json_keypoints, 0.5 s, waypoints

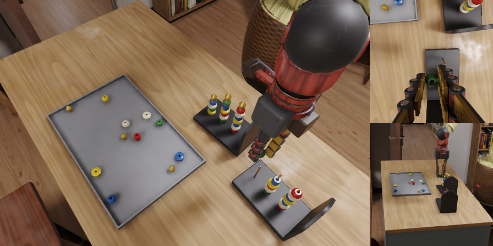R 637 91 210, 0 -1 -100, -94 33 0, 20. Base. Camera 920 93 668, -46 -31 -83, -55 84 0
{"arm": {"points": [637.5, 91.3, 330.0, 656.0, 83.8, 209.9, 617.9, 97.3, 210.0]}, "base": [0.0, 0.0, 0.000]}

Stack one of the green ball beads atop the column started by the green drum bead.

{"arm": {"points": [622.9, 153.5, 323.6, 640.1, 146.2, 203.5, 604.4, 158.9, 203.6]}, "base": [0.0, -0.2, 0.000]}
